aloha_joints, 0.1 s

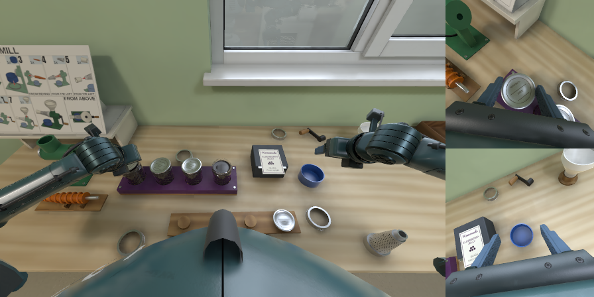R joints 45 77 -57 129 42 -71 -112, 452 -339 174, 59 -13 -80, -21 -98 0, 80. L joints 29 59 -44 126 24 -89 -102, 456 316 131, 55 28 -79, 45 -89 0, 66. Torso joints 395. Base. Head 0 47. Camera 109 0 563, 68 0 -73, 0 -100 0
[0.511, 1.021, -0.773, 2.191, 0.423, -1.561, -1.784, 0.60, 0.789, 1.341, -0.989, 2.246, 0.734, -1.243, -1.959, 0.72, 0.395, 0.000, 0.000, 0.000, 0.000, 0.819]

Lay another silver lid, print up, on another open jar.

[0.509, 1.019, -0.777, 2.180, 0.416, -1.551, -1.786, 0.56, 0.789, 1.341, -0.989, 2.246, 0.734, -1.243, -1.958, 0.72, 0.395, 0.000, 0.000, 0.000, 0.002, 0.818]
